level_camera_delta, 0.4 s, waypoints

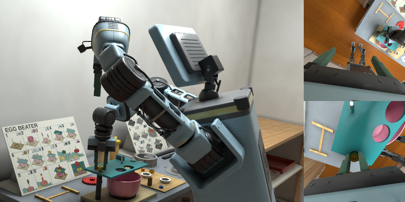R -158 565 1703, 0 100 0, 100 0 4, 24. L -140 212 1436, 0 100 0, 26 0 97, 110. Base. Camera 1544, 1 16 99, 100 -9 0

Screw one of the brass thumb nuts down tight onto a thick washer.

R501499499500546500512 L501499500 B500500500
